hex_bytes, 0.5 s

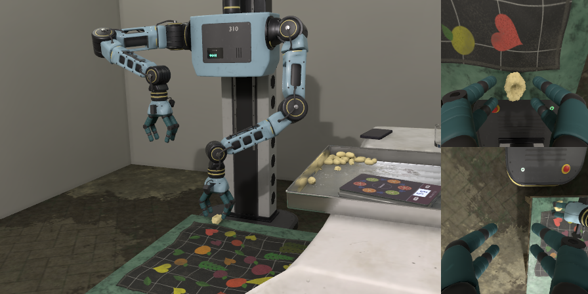R -220 323 1563, 0 100 0, 91 0 -42, 48, tips 19 -32 131, 19 32 131, -19 32 131, -19 -32 131. L -28 581 1474, -1 100 0, -91 -1 42, 51, tips 19 34 131, 19 -33 131, -19 -34 131, -19 34 131. Camera 619, -1 23 97, 100 3 0

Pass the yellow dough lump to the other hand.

7F782D94A80080080091180080080080080080080080080080080080089674F4284D788C76B8B0800800800800800800800800800800800800
